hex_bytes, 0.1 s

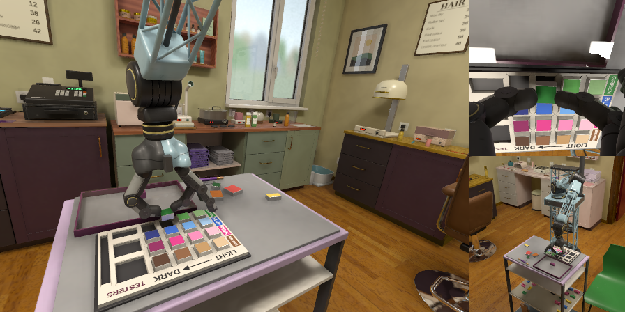R -134 279 452, 7 100 3, 86 -8 50, 20, tips 0 -24 158, 30 101 173, 0 19 160, -30 101 173. Base. Camera 329, 2 28 96, 100 -8 0

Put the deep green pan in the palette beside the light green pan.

7FE7F58377FB8047E4F6980080080080080080080080F80F800800800800800800
